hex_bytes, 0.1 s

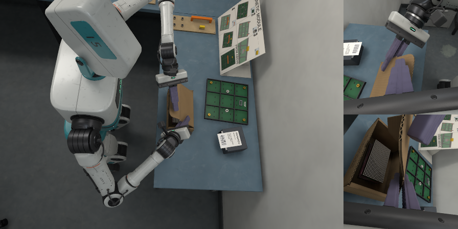R 208 1129 381, 44 56 70, 76 -64 3, 7. L 142 1034 401, 21 70 -68, -95 0 -30, 0. Base. Camera 1259, 11 94 33, 99 -12 0

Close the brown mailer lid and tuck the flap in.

800800800800800800FFA785861868800800800FF1800800800
